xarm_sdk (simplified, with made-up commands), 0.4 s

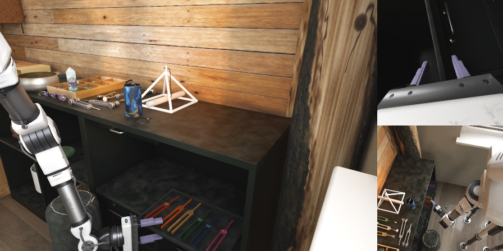R 582 -152 463, 78 -62 -4, -4 2 -100, 56. Camera 59 -617 1118, 77 51 -37, 56 -83 1
arm.set_servo_cartesian([582.1, -152.4, 463.4, -92.5, -0.3, -128.3])
arm.set_gripper_position(433)

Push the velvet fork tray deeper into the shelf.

arm.set_servo_cartesian([563.7, -187.8, 479.1, -108.0, -0.2, -123.7])
